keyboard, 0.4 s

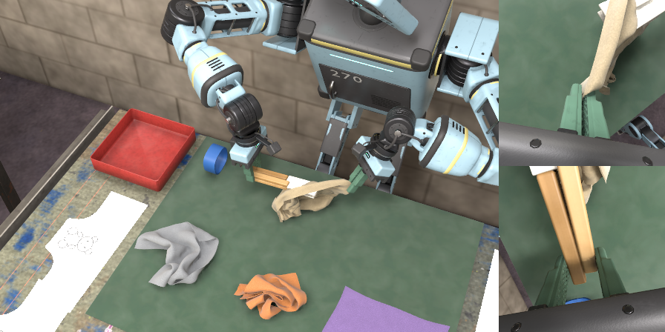R -29 1205 1028, 9 100 -3, -45 1 -90, 31. L 213 1195 965, -47 87 -15, -31 0 95, 3. Base. Camera 2158, -3 75 66, 100 3 0

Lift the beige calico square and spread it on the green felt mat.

R> x31 L> d1 s1 z2
